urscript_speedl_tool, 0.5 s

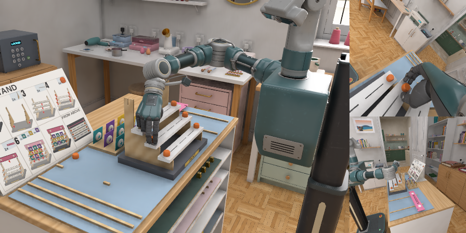R -46 495 951, 0 100 -3, -14 -3 -99, 26, tips 14 26 124, 24 67 125, 6 68 125, -10 42 57, -22 41 52. Base. Camera 624, 2 40 92, 100 -4 0

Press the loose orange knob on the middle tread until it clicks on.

speedl(in_tool([0.000, 0.001, -0.022, 0.00, 0.00, 0.00]), a=5)
rq_move(171)
set_thumb([0.000, 0.000, 0.000])
set_index([0.000, 0.000, 0.000])
set_middle([0.000, 0.000, 0.000])
set_ring([0.000, -0.003, 0.011])
set_little([0.001, -0.003, 0.010])
set_base([0.000, 0.000, 0.000])
